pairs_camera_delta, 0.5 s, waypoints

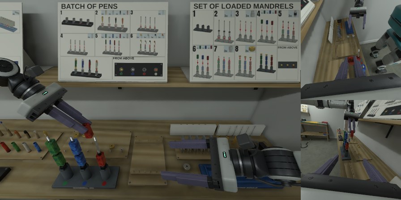R 60 181 411, -89 14 43, 31 -49 82, 100. L -222 90 452, 68 64 35, -5 52 -85, 21. Base. Head 4 31. Camera 1367, 0 -86 -52

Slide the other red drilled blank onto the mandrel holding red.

R: position x=+0 y=+0 z=+0 | L: position x=+43 y=-22 z=-60 rotation rx=+0.1 ry=-4.6 rz=+3.2 grip=-10
